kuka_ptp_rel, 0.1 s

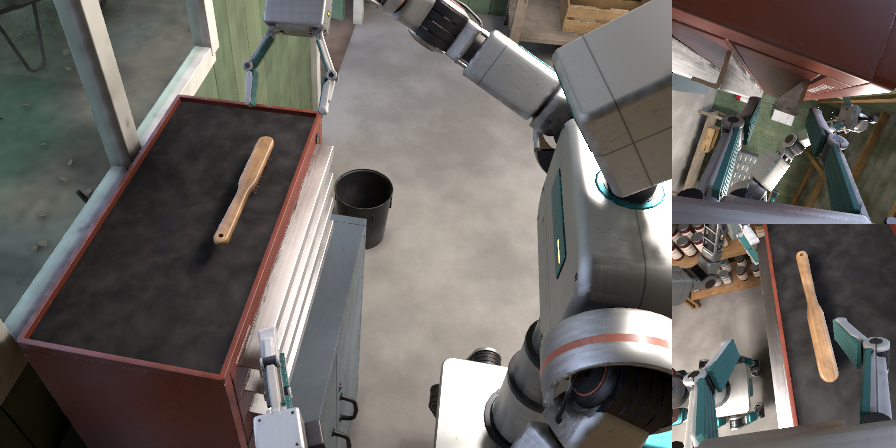R joints 113 18 -67 55 -95 115 -74, 590 -33 1398, 0 69 -72, 100 0 0, 110. L joints 27 33 21 107 -104 105 27, 529 318 1216, 37 -93 -5, 14 0 99, 56. Torso joints 318. Camera 345 769 1989, 14 -68 -72, -98 -20 0

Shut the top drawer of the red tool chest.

R: PTP_REL {A1 -0.05, A2 0.02, A3 0.00, A4 0.02, A5 0.00, A6 -0.02, A7 -0.01}
L: PTP_REL {A1 -1.54, A2 0.86, A3 2.57, A4 0.55, A5 0.99, A6 1.61, A7 -0.46}
